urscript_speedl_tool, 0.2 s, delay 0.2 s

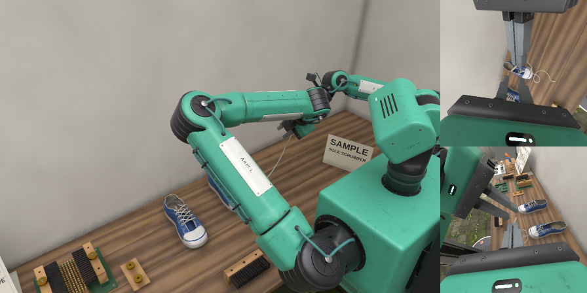R 228 662 1019, -71 55 -45, -54 0 84, 1. L 189 661 985, -29 79 54, 53 60 -60, 22. Base. Camera 1073, -2 59 81, 100 3 0

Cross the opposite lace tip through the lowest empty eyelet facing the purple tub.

speedl(in_tool([0.000, 0.014, -0.003, 0.47, -0.05, -0.23]), a=5) # right
rq_move(255) # right
speedl(in_tool([-0.006, -0.005, 0.007, -0.30, 0.43, -0.10]), a=5) # left
rq_move(205) # left
set_base([0.000, 0.000, 0.00])
